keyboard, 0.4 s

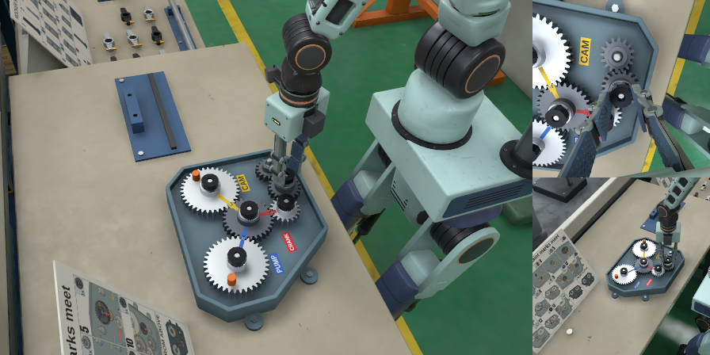R 90 726 652, 0 100 1, 71 0 70, 32. Base. Camera 828, 5 75 65, 100 -7 0

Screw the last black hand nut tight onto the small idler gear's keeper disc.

> x13
